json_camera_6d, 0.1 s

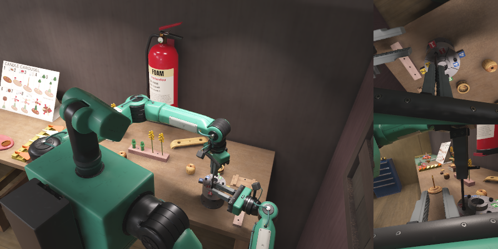R 119 252 1202, -84 -34 43, 55 -48 69, 24. L 111 191 1250, -3 81 58, -56 -49 67, 4. Base. Camera 1085, 3 -82 -58
{"right": {"position": [0.119, 0.252, 1.202], "rotation": [0.026, -0.812, -0.583, 0.548, -0.476, 0.688], "gripper": 0.024}, "left": {"position": [0.111, 0.191, 1.250], "rotation": [-0.831, 0.304, -0.466, -0.556, -0.493, 0.669], "gripper": 0.004}, "base": [0.000, 0.000, 0.000]}

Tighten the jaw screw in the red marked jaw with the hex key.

{"right": {"position": [0.119, 0.252, 1.202], "rotation": [0.026, -0.812, -0.583, 0.548, -0.476, 0.688], "gripper": 0.024}, "left": {"position": [0.111, 0.190, 1.250], "rotation": [-0.485, 0.498, -0.719, -0.874, -0.299, 0.382], "gripper": 0.000}, "base": [0.000, 0.000, 0.000]}
